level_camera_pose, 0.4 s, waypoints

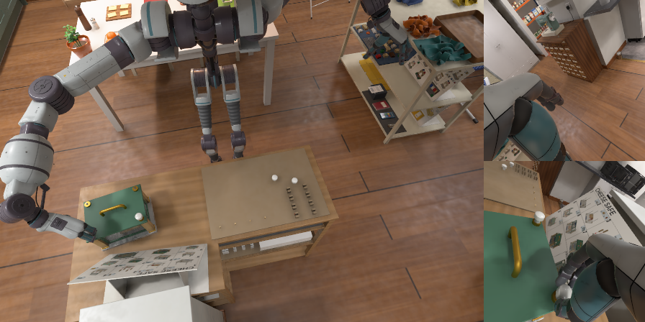R -636 1026 309, -2 100 2, 94 2 -34, 18, tips 21 37 153, 34 76 154, 9 76 154. L 572 800 979, 1 100 0, -96 1 27, 119, tips 22 14 152, 30 -130 154, 6 -130 154. Base. Camera 1210, -3 86 52, 100 4 0
R341757327498600502594502466018t500500500i500500500m500500500 L643700495501600500404501527119t500500500i500500500m500500500 B500500500

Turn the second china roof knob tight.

R341756327499600500557501418004t502513497i498492498m500495498
